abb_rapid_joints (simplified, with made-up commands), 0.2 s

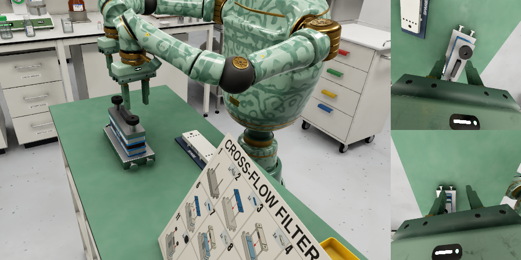R joints 98 35 -86 88 -127 117 90, 522 -181 189, 0 1 -100, -97 -24 0, 47. L joints 85 9 -62 68 124 -142 -155, 551 64 185, 0 1 -100, 99 12 0, 47. Torso joints 372. Base. Camera 818 851 591, -44 -74 -52, -87 49 3
T_ROB_R: MoveAbsJ [98.5,34.5,-86.3,87.6,-126.7,117.0,90.4], v10, fine, tool0;
T_ROB_R: g_MoveTo 47.0;
T_ROB_L: MoveAbsJ [84.7,9.0,-62.4,68.3,124.3,-141.8,-154.6], v10, fine, tool0;
T_ROB_L: g_MoveTo 47.0;
Set_torso [372.3];
Set_base [0.0,0.0,0.0];

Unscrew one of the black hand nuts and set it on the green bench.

T_ROB_R: MoveAbsJ [98.5,34.4,-86.3,87.5,-126.7,117.0,90.4], v10, fine, tool0;
T_ROB_L: MoveAbsJ [83.3,8.7,-60.4,65.3,120.8,-141.3,-158.7], v60, fine, tool0;
Set_base [0.1,0.1,0.0];
